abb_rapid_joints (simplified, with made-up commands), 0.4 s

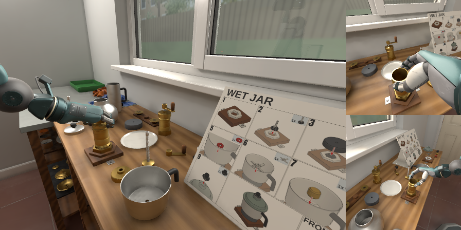R joints -4 11 138 -26 59, 562 68 914, 45 54 -71, 77 -64 0, 43, tips 15 16 124, 24 74 125, 7 75 125. Torso joints 530. Base. Camera 398 -480 1152, 62 70 -36, 75 -66 2
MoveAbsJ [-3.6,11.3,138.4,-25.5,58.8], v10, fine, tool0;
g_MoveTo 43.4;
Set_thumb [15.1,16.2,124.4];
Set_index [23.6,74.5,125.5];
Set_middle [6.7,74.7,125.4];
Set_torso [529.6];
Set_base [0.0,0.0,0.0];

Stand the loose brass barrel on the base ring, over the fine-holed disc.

MoveAbsJ [-3.6,12.1,138.5,-26.1,58.1], v20, fine, tool0;
g_MoveTo 28.7;
Set_thumb [17.9,37.1,120.4];
Set_index [22.7,63.7,123.3];
Set_middle [6.3,65.8,123.1];
Set_base [0.1,0.0,0.0];
